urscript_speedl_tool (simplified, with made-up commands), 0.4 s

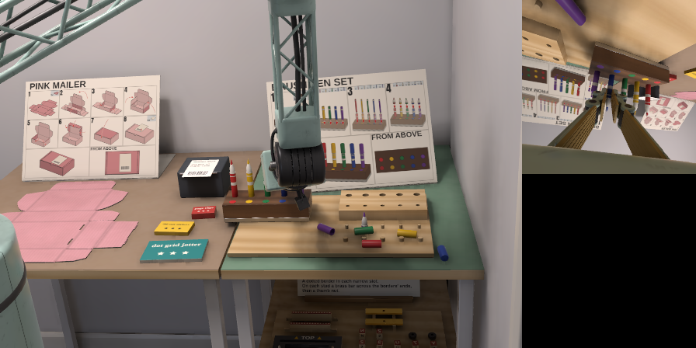R 0 617 1502, -9 43 90, -99 2 -11, 12. Base. Camera 1519, -3 38 93, 100 9 0

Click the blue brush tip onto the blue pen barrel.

speedl(in_tool([0.008, 0.001, 0.005, 0.00, 0.00, 0.00]), a=5)
rq_move(255)
set_base([0.000, 0.000, 0.000])
